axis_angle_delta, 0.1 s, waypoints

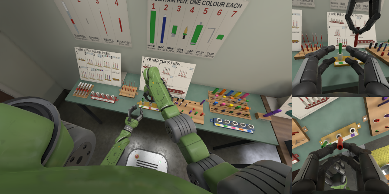R 507 72 134, -1 -1 -100, -38 -92 1, 8, tips 18 -12 146, 18 12 147, -18 7 144, -18 -7 144. L 431 150 77, 99 -16 -2, -16 -99 0, 26, tips 18 21 147, 18 -21 147, -18 -21 147, -18 21 147. Base. Camera 98 17 832, 51 11 -85, 22 -98 0

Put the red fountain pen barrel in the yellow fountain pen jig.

right position: -0.1 0.8 -2.0; rotation: 0.65 -0.28 0.71 1.0; gripper: 0.0; thumb: 0.0 0.7 -0.3; index: 0.0 -1.0 -0.4; middle: 0.0 -0.1 0.0; ring: 0.0 0.1 0.0
left position: 0.0 0.0 0.0; rotation: 0.39 0.82 0.41 0.4; gripper: 2.7; thumb: 0.0 0.1 0.0; index: 0.0 0.0 0.0; middle: 0.0 0.0 0.0; ring: 0.0 0.0 0.0
base: 0.0 0.0 0.0
